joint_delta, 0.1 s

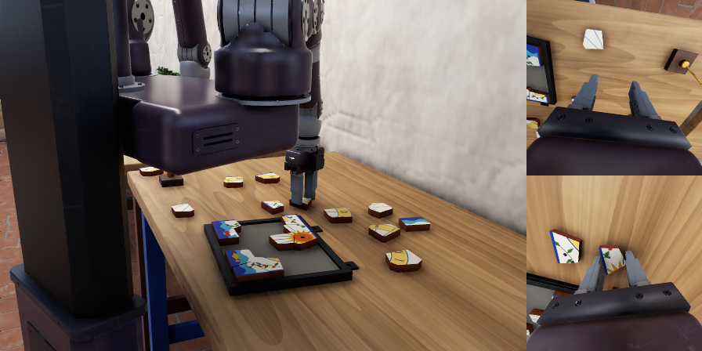R joints -33 87 -11 73 0 32 121, 473 85 25, 0 0 -100, 100 3 0, 40. L joints 21 -1 71 98 0 13 -46, 297 278 144, -1 0 -100, 44 90 0, 56. Torso joints 871. Base. Camera -417 -674 431, 67 68 -29, 71 -70 1

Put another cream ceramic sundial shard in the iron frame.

R501461504537500498479488 L541553487444504518550516 B500500500
